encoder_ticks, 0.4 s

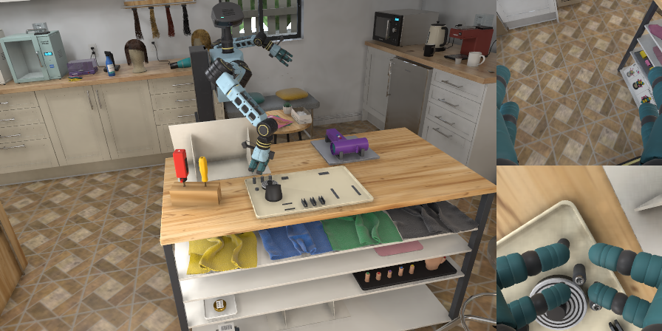R joints 54 127 -103 95 -70 62 79, 57 -624 46, -21 13 -97, 51 86 0, 12, tips 19 -14 109, 19 14 109, -19 15 109, -19 -15 109. L joints 84 99 -66 139 -100 53 -60, 463 276 316, 75 -25 -61, -32 -95 0, 112, tips 19 66 131, 19 -66 131, -19 -66 131, -19 66 131. Torso joints 686. Base. Camera -185 -1964 793, 13 88 -46, 98 -18 -6
2662,3493,880,3130,1249,2757,2950,12,19,-14,109,19,14,109,-19,15,109,-19,-15,109,2998,3169,1293,3631,913,2647,1362,112,19,66,131,19,-66,131,-19,-66,131,-19,66,131,686,0,0,2048

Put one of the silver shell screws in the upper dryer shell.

2666,3466,849,3115,1250,2726,2954,12,19,-14,109,19,14,108,-19,14,108,-19,-15,109,2998,3169,1293,3631,912,2647,1363,112,19,66,131,19,-66,131,-19,-66,131,-19,66,131,686,0,0,2048
